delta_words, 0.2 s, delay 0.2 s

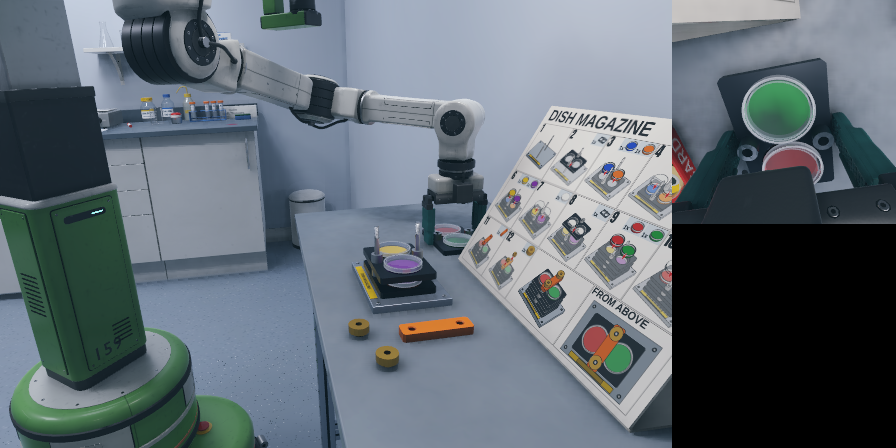R 220 318 859, 0 100 0, -99 0 -15, 90. Base. Camera 333, -1 31 95, 100 4 0

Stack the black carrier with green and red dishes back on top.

R left 1 up 4 tipaway 0 close 13
